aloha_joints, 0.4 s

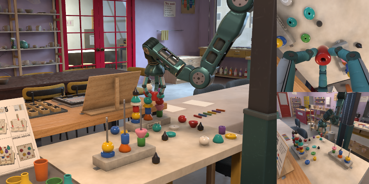R joints -36 21 105 -42 -109 -123, 445 179 245, 0 0 -100, -76 65 0, 28, tips 0 -22 151, 19 11 152, -20 11 152. Torso joints 803. Base. Camera -886 930 549, 88 -44 -19, -45 -89 -1
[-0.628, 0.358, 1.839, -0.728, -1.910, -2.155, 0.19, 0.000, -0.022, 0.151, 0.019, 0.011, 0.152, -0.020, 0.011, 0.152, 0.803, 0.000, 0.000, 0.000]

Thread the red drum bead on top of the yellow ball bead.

[-0.824, 0.471, 1.768, -0.716, -1.917, -2.214, 0.09, 0.000, 0.006, 0.134, -0.016, -0.009, 0.125, 0.016, -0.009, 0.123, 0.803, 0.000, 0.000, 0.000]
